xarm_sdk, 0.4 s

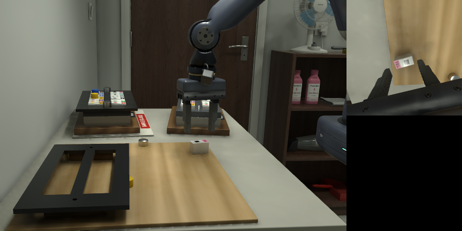R 504 -23 75, 0 0 -100, 97 25 0, 56. Base. Camera 664 823 308, -11 -97 -23, -99 10 2
arm.set_servo_cartesian([503.8, -23.5, 74.6, -180.0, -0.1, 104.6])
arm.set_gripper_position(430)
base.move(0.0, 0.0, 0.0)

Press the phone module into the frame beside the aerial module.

arm.set_servo_cartesian([503.4, -22.1, 42.2, -180.0, -0.1, 104.1])
base.move(-0.1, 0.1, 0.0)
